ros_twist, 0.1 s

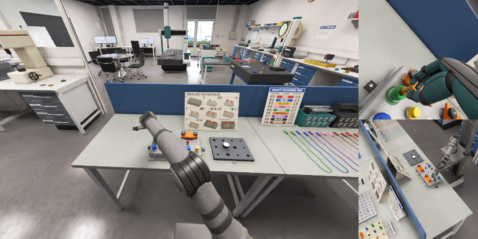R 559 338 134, 0 0 -100, 100 0 0, 9, tips 13 28 105, 20 49 105, 5 50 105. Base. Camera 27 164 640, 81 4 -59, 5 -100 0

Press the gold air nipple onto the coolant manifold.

twist: {linear: {x: 0.016, y: -0.247, z: 0.039}, angular: {x: 0.00, y: 0.00, z: 0.00}}
gripper: {position: 0.037}
thumb: {thumb_x: 0.000, thumb_y: -0.040, thumb_z: 0.010}
index: {index_x: -0.001, index_y: 0.047, index_z: 0.009}
middle: {middle_x: 0.000, middle_y: 0.056, middle_z: 0.010}
cmd_vel: {linear: {x: 0.000, y: 0.000}, angular: {z: 0.00}}
